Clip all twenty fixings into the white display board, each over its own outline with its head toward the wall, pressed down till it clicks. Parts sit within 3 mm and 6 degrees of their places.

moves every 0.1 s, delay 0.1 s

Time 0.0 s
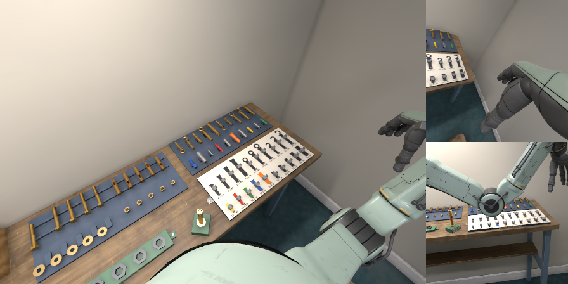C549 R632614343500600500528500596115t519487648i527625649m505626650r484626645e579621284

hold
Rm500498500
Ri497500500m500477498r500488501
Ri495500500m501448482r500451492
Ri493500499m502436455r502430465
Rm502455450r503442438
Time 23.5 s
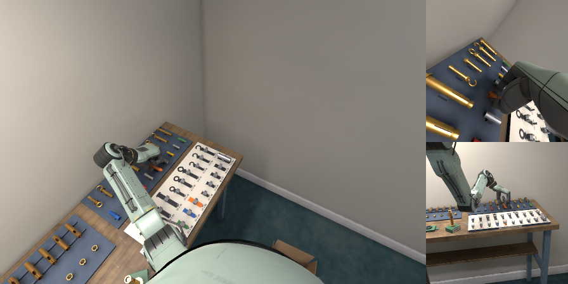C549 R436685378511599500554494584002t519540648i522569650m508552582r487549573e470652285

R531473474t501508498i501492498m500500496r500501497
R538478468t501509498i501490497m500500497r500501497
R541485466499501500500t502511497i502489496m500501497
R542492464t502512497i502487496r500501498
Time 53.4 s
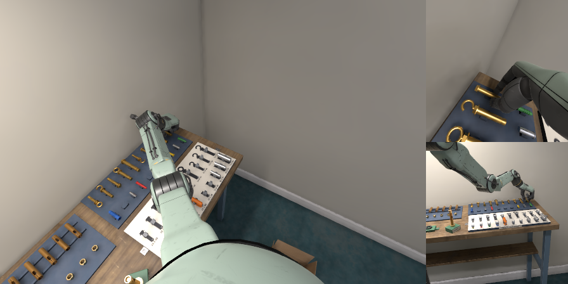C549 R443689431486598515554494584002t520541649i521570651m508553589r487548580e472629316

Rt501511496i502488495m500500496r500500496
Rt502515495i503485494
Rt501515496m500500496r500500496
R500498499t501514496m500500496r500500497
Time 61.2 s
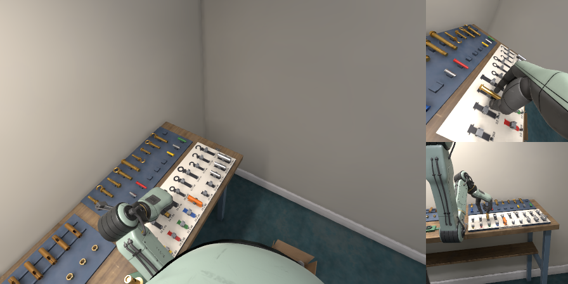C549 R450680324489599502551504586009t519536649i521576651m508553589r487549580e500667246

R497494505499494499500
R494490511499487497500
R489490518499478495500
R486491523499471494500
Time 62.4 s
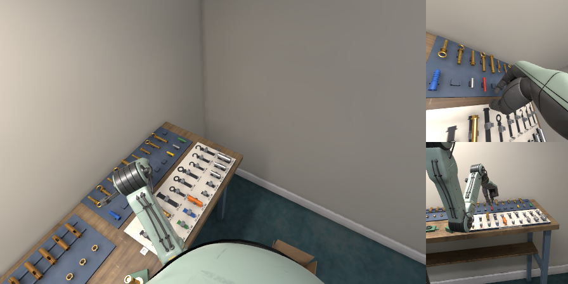C549 R435673349514599507445501584009t519536649i521576650m508553590r487549580e489664265

R486498522506468497500
R486499523506468497500
R486499523507468498500
R487499523507468499500
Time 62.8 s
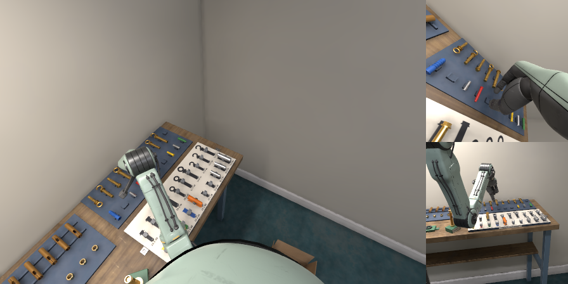C549 R429672360512597523412500548009t519536649i521576650m508553590r487549580e487661275

R488499523507468500500
R488499523507468501500
R488500523507468501500
R489500524507469502500
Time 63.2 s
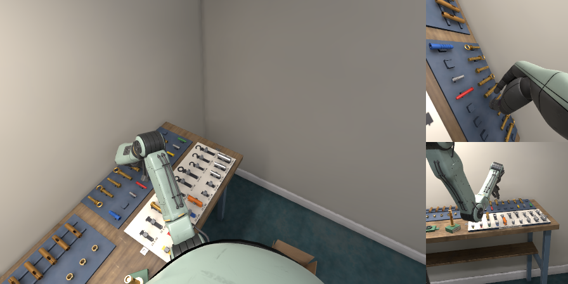C549 R423671371498593536400498500009t519536649i521576650m508553590r487549580e485655287

R489500524507469503500
R489500524507469504500
R490500522506472504500
R492501520505475503500
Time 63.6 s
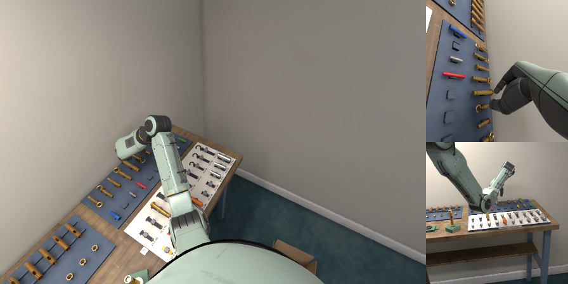C549 R417671382476589540411496455009t519536649i521576650m508553590r487549580e483646302

R492501518504478503500
R494501516503481503500
R495501514502483503500
R495502513502484503500
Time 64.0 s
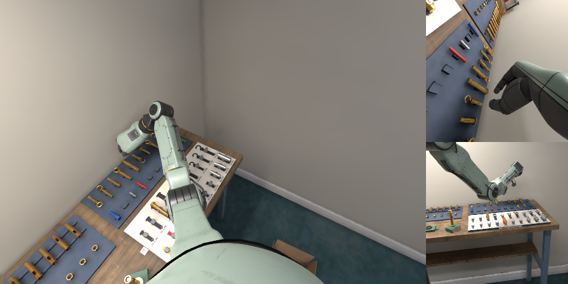C549 R413672389460585534431496428009t519536649i521576650m508553590r487549580e481633316

R495503512502486503500
R496503509501489502500
R498502504
R500501501501499500500
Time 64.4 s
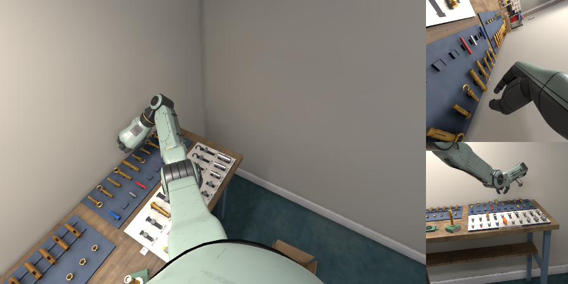C549 R411673393450583527446495416009t519536649i521576650m508553590r487549580e478621324

hold
hold
hold
hold
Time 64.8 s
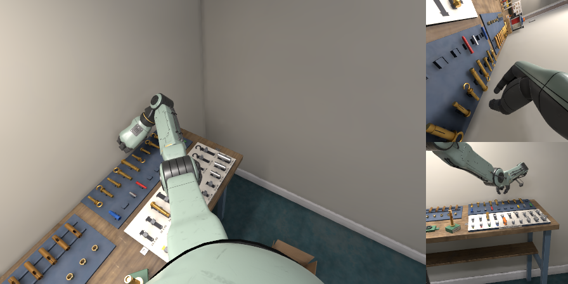C549 R411673393450582527446495416009t519536649i521576650m508553590r487549580e478621324

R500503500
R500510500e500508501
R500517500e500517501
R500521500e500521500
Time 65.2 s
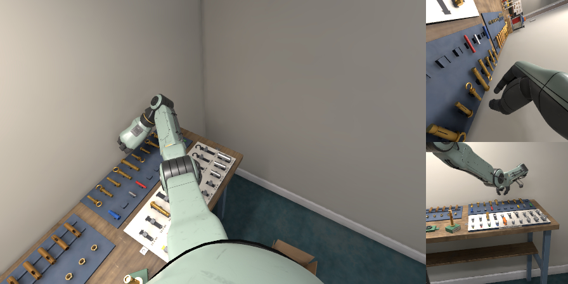C549 R411674394450582527446495416009t519536649i521576650m508553590r487549580e478621325

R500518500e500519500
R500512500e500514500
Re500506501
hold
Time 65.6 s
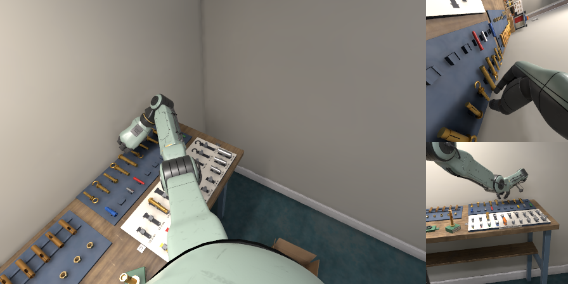C549 R411673393450582527446495416009t519536649i521576650m508553590r487549580e478621324

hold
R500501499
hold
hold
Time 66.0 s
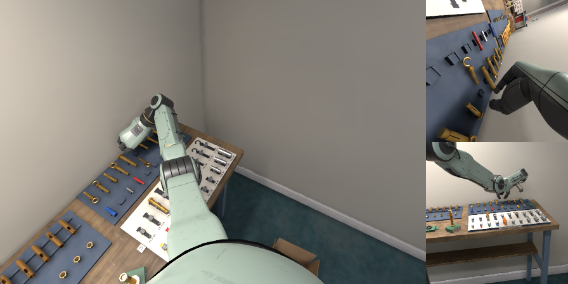C549 R411673393450582527446495416009t519536649i521576650m508553590r487549580e478621324

hold
hold
hold
R500496500
R501491499
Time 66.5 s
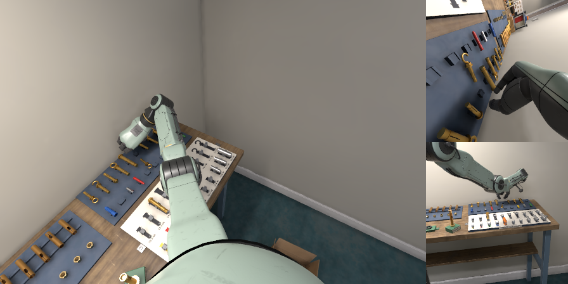C549 R411673393450582527446495416009t519536649i521576650m508553590r487549580e478621324

R507489493498503498500
R514490487497505496500
R518492483496507495500
R523498478495509494500
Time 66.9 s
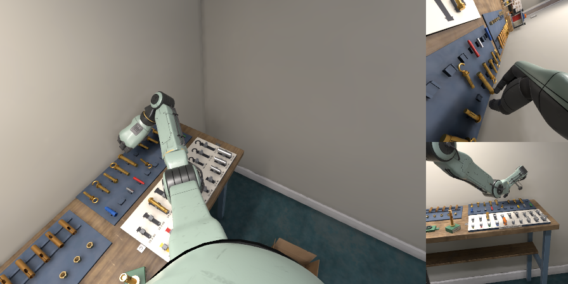C549 R416668389457586528440495420009t519536649i521576650m508553590r487549580e481630319

R527504474494510493500
R525509476494509493500
R517513484495506495500
R508513492497503498500
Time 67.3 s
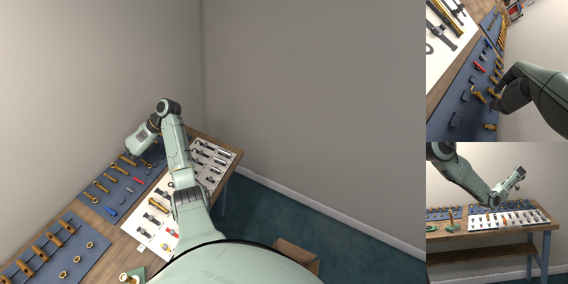C549 R426672379468591526430495429009t519536649i521576650m508553590r487549580e485641309

R503508497
hold
R500500500
hold
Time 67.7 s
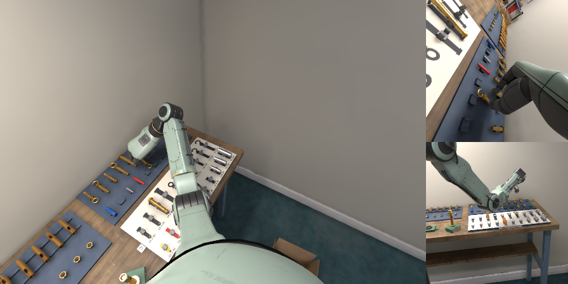C549 R427674378469592525429495430009t519536649i521576650m508553590r487549580e486642308

hold
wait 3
R501507501500499499500
R502515502500497499500
R501516502
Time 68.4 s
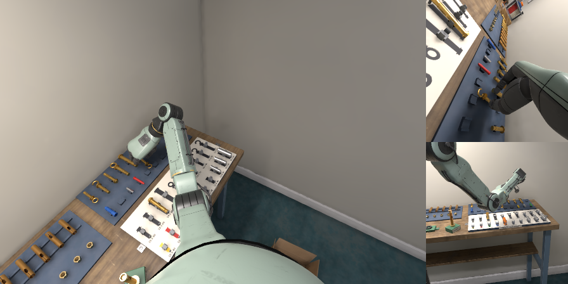C549 R427676378469592525430496429009t519536649i521576650m508553590r487549580e486641309

R500512501
R500508500
R500505499
R500504500
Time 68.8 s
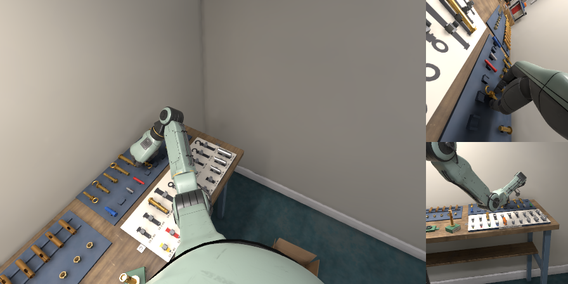C549 R427681379469592524431496428009t519536649i521576650m508553590r487549580e486641309

R500503500t501500500
Rt502500500
Rt502503500i501497500
Rt502506500i501494500
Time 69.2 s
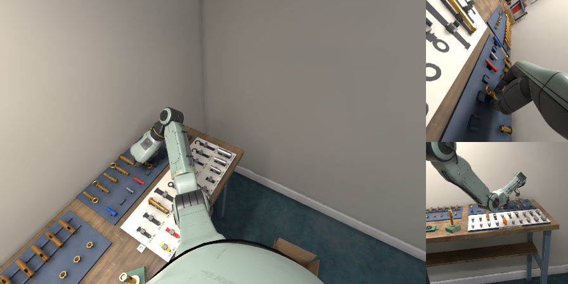C549 R428681379469592525431496428008t518537649i521575650m508553590r487549580e486641309

R500504500t501506500i500494500
Rt501507500i500494500
R499504499t502507500i501493500
Rt502506500i501492500
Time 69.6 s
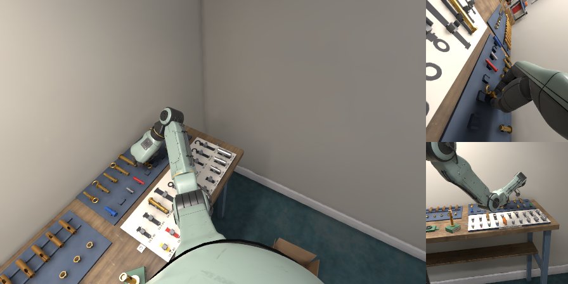C549 R428681379469592525431496428000t518542649i521570651m508553590r487549580e486641309

Rt502503499i501496499
Rt502508497i501492497m500500499r500500499
Rt502512495i502488495m500499496r500500496
Rt503516495i502487495
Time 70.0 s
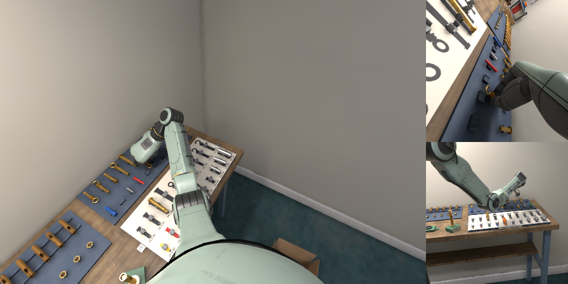C549 R427681379469592525431496428000t518542649i522565651m508553589r487549579e486641309

Rt503516495i502489495m500500496r500500496
Rm500500496r500500497
R501504500499500500500m500500496r500500497
Ri502487495m500500496r500500497
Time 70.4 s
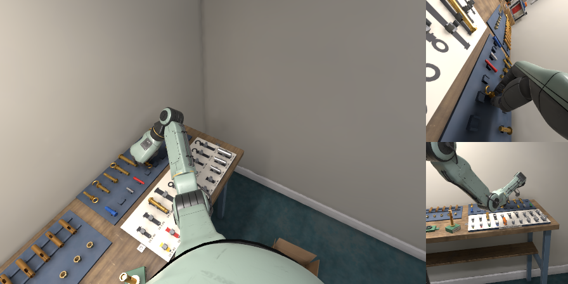C549 R427681379469592525431496428000t519544649i522567651m508552583r487549574e486641309

Rm500500496r500501497
hold
Rm500500497r500501497
hold
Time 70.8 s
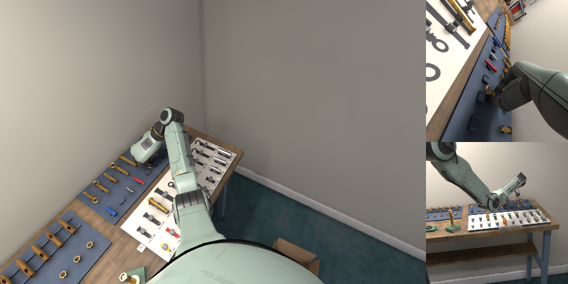C549 R427681379468592524431495428000t519544648i522567651m508552578r487550570e486641309

Rm500501498r500501498
R500503500
R500501500m500502499r500502499
R501499500
R501495500
R500491500t502511497i502488496
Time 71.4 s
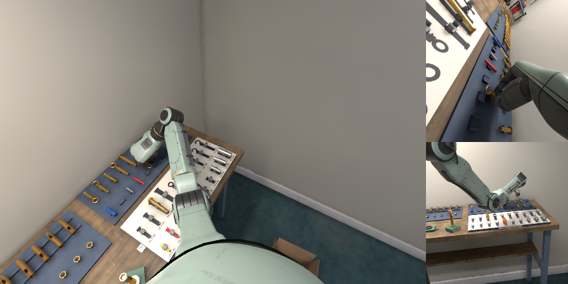C549 R428680379469592524431495428000t519544649i522567651m508554576r487552568e486641309

R500491500t501507498i501492497
R500494500t501506499i501493498m500499501r500499501
R500497500
Rt502507498m500499502r500499502
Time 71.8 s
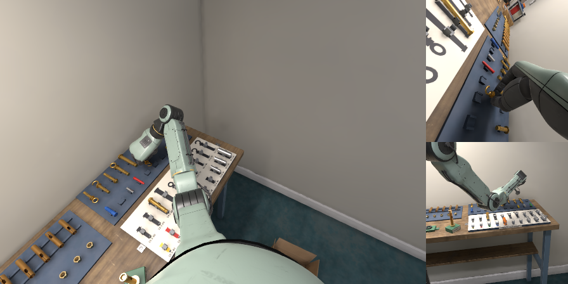C549 R428677379469592524431495428000t518543649i522567651m508554577r487552568e486641309

R500499500
hold
R499498501
R496488504501498501500
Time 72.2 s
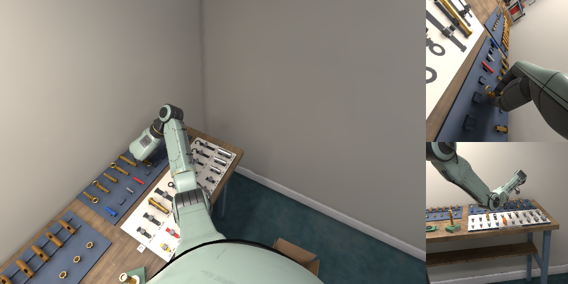C549 R428677379469592524431495428000t519543649i522567651m508553578r487551570e486640309

R492479508501496501500
R487484513501495502500
R482494518502493503500
R480498520503491504500
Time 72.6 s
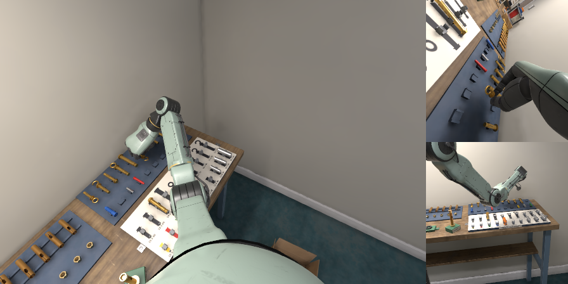C549 R423671383465591523436495424000t519543649i522567651m508553578r487551570e482632317

R481499520503492504500t501509497i501491497
R486505515502494503500t501511497i502490497m500501499r500500499
R491512509502496501500t501512496i502489496m500501498
R496511504t502513496i502487495r500501498
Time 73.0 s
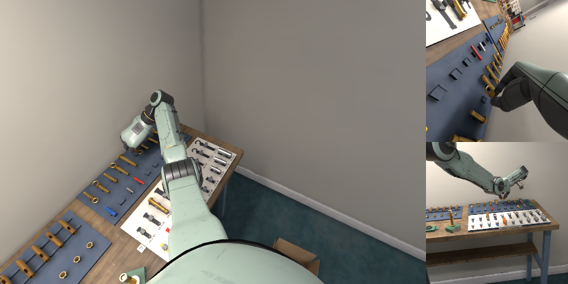C549 R415672391458588522445494417000t518544649i522567651m508554578r487551569e478620325

Rt502514496i502486495
Rt502512496i502489496m500500499
R500500500t502508498i501493498
Rt502507498i501494498m500500501
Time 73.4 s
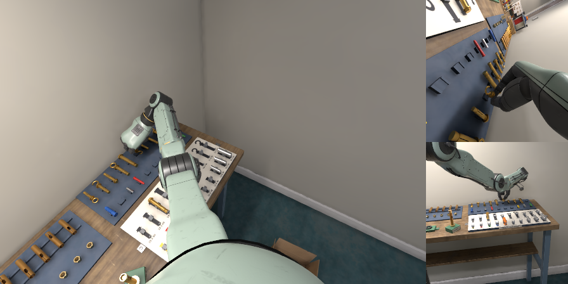C549 R415674391458588522445495416000t518544649i522566650m508554576r487552568e478619325

Rm500499502r500499501
Rt501507498r500499502
R500505499500502501500
R500510499500505501500t501505498i501494498
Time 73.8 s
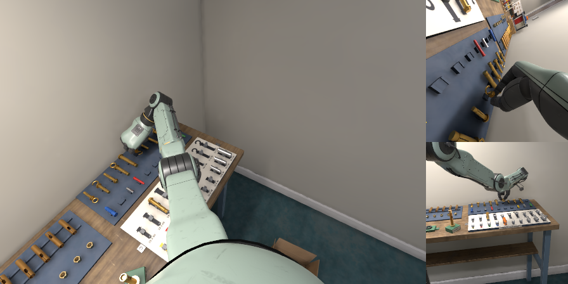C549 R414675392458588523445495417000t519544649i522567651m508553578r487551569e478620325

R500511499500504500500t500502499i500498499r500500499
R500509500t501500500i500501500
R500506500t500501500
R500503500t500499500
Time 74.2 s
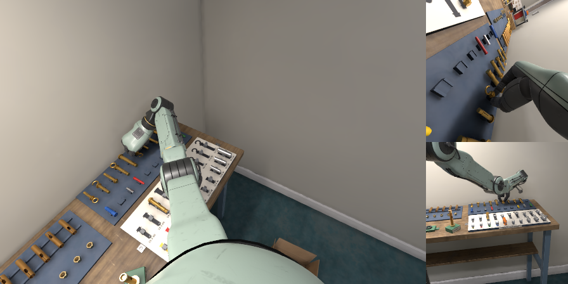C549 R414679391459588524442495419000t519543649i522568651m508553578r487551569e478622323

Ri500501500
Rt500497500i500503500
Rt500495500i499507500m500500502r500499503
Rt501497500i499507499m500501504r500499506
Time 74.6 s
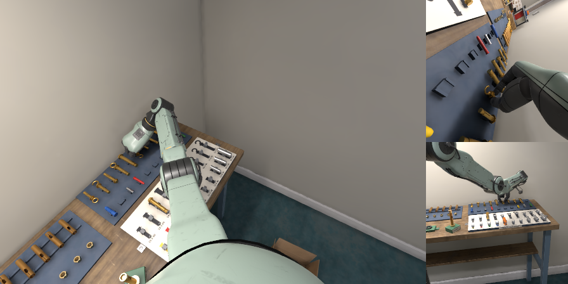C549 R414679391459588524442495419002t519541649i522570651m508553578r487551569e478622324

Ri499504500m500500505r500499506
Ri499500500m499500505r500499506
Ri500499500m499501504r500499505
Ri500498500m500500503r500499504
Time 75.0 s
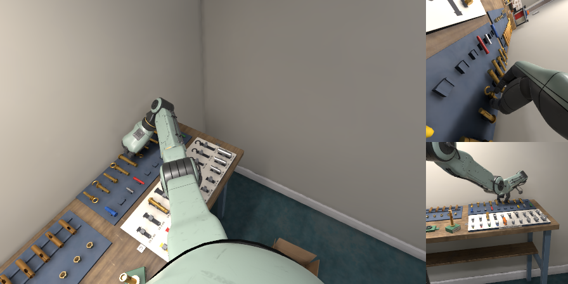C549 R414680391459588524442495419007t519539649i521575650m508553584r487549576e478622324

Rm500500503
hold
R500498500m500500502
R500485500
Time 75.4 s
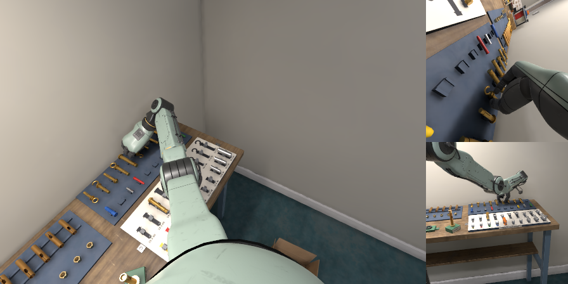C549 R414679391459588524442495419006t519538649i521574650m508554588r487548579e478622323

R500472500t500499500i500501500m500499502
R496477502502498503500t500498500i500502500
R491490505504496507500
R492503506504497507500
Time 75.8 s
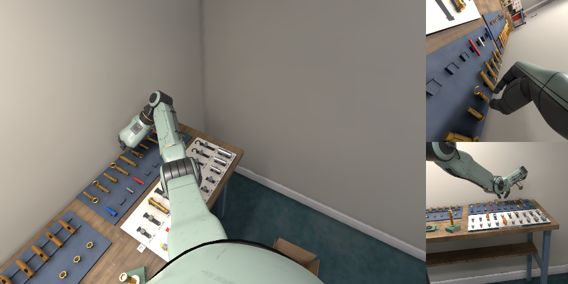C549 R412671393453584526445495417008t519537649i521575650m508553590r487548579e478622324

R496511504502498504500
R498509501
hold
R500500500501500500500
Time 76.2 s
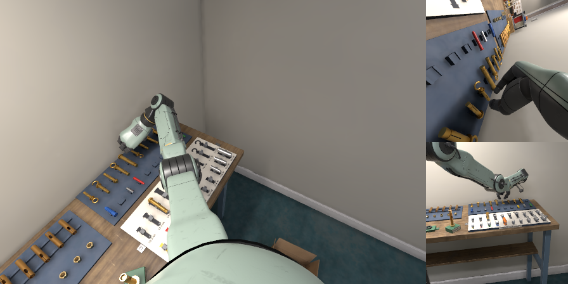C549 R411674394450583527446494416008t519537649i521575650m508553590r487548579e478620325

hold
hold
hold
R501507500
R501514500
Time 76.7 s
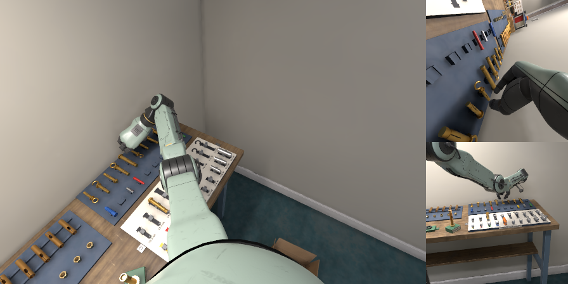C549 R411674394450582527446495416008t519537649i521575650m508553590r487548579e478620325

R501515500
R501512500t500502500i500497500
R501508499t500505500i500494500
R500504500t500505500
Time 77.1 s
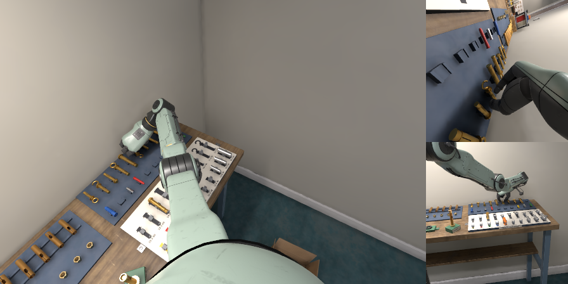C549 R411680394450582527446495416007t519537649i521574651m508553590r487548579e478620325

Rt500505500i501494500
R500500500t500505500i501494500
Rt500504500i500498500
Rt501502499i501495498
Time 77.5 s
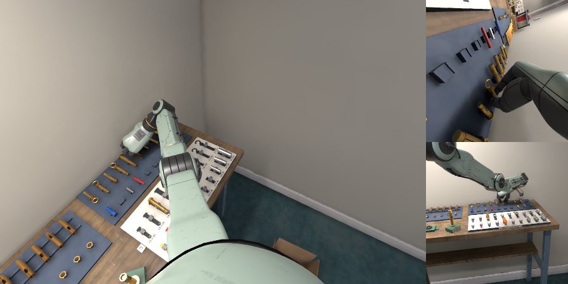C549 R411681394450582527446495416000t519543649i522569651m508553590r487548579e478619325

Rt501507497i502490496m500500498r500500498
Rt501511496i502486495m500500496r500500496
Rt501512496i502486495
Rm500500496r500500496
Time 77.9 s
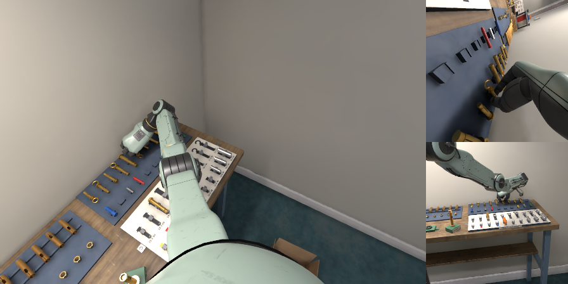C549 R411681394450582527446495416000t519544648i522567650m508553587r487548576e478619325

R501499500m500500496r500500497
R503493500500503500500m500500496r500500497
R505487499501506499500m500500496r500501497
R506484497502507499500
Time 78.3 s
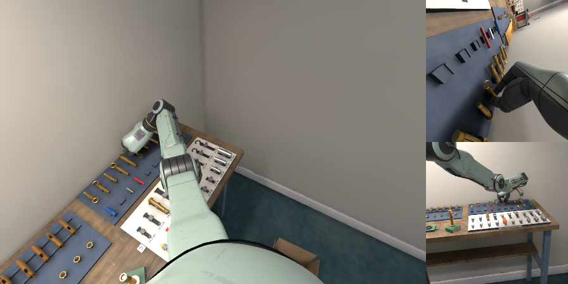C549 R412679394452583529443495418000t519544648i522567650m508553582r487548572e480625322

R507486496502509499500t502510497i502489496m500500496r500501497
R509489496502512498500t502512497i502488496r500501497
R510491496502514498500m500501497
R510491497502514498500m500501498r499501498
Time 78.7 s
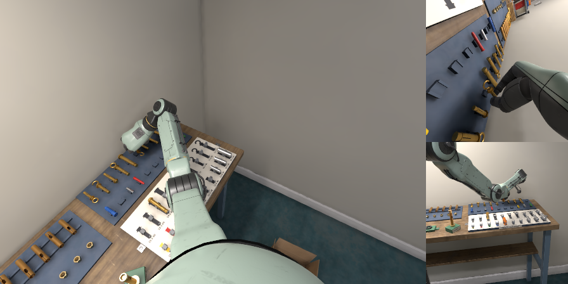C549 R416673393460583539431500428000t519543648i522567650m508553578r487550569e483636313

R512491496502516497500i502487496r499502499
R514491495502520497500
R516491494502523497500
R519491494502527496500
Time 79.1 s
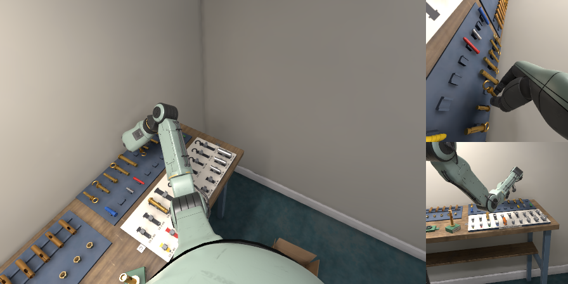C549 R422669391476583550414505450000t519543649i522567651m508554576r486552567e485646302

R522492494501530495500
R523493494501532496500
R523494495500533496500
R523496495499533496500
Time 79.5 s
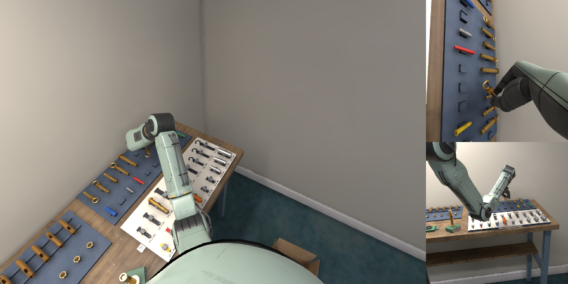C549 R434666389506583556401511494000t519543649i522567651m508554576r486552567e486653291

R523496496500533497500
R524497496500533498500
R525498497499533499500
R525499498499533499500
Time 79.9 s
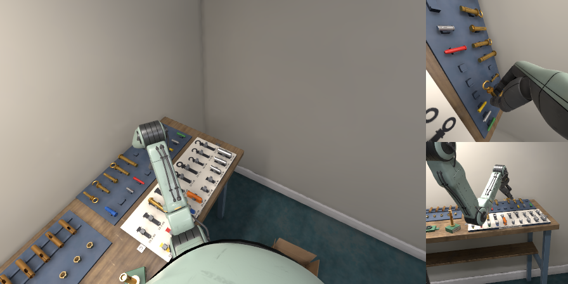C549 R445664386534583544411514543000t519543649i522567651m508554576r486552567e484656286

R525499498500534499500
R525500497500534500500
R526501497501533501500
R526501498502533501500
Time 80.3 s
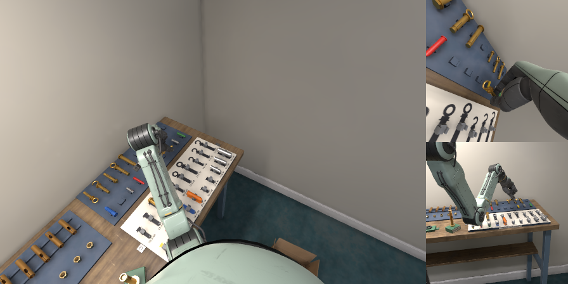C549 R458664384550584522443513581000t519543649i522567651m508554576r486552567e482656285

R526502498502533500500
R527503498503533500500
R527504498504533500500
R528505497504533500500
